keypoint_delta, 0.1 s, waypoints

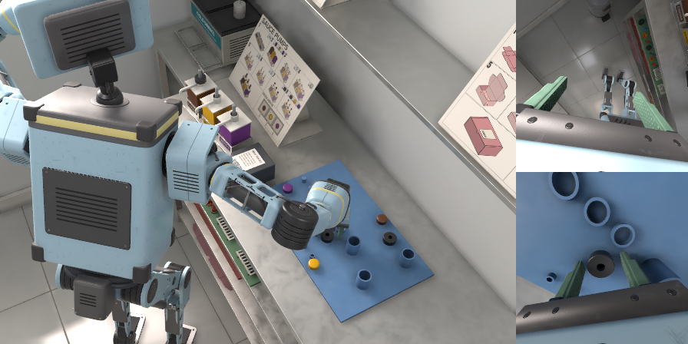R 241 1553 1072, 0 100 -1, 99 0 -15, 60. L -562 1171 1469, 0 100 0, 97 0 -22, 110. Base. Camera 1578, 1 76 65, 100 -1 0

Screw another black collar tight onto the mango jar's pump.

R500501500543499494456499507 L500499501499500499499500499 B500500500
